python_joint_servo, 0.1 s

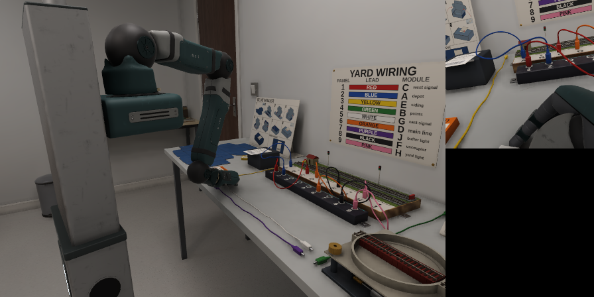R joints -18 90 118 -89 65, 437 163 13, 37 69 -62, 88 -47 0, 2, tips 16 34 125, 16 58 126, 6 44 73. Torso joints 812. Base. Camera -174 -684 417, 56 79 -24, 81 -59 -4
arm.servo_j([-0.319, 1.563, 2.067, -1.545, 1.128])
arm.gripper.move(0.002)
arm.move_thumb(0.016, 0.034, 0.125)
arm.move_index(0.016, 0.058, 0.126)
arm.move_middle(0.006, 0.044, 0.073)
torso.move(0.812)
base.move(0.000, 0.000, 0.000)

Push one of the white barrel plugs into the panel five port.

arm.servo_j([-0.317, 1.630, 2.023, -1.641, 1.211])
arm.gripper.move(0.000)
arm.move_thumb(0.015, 0.035, 0.125)
arm.move_index(0.016, 0.057, 0.126)
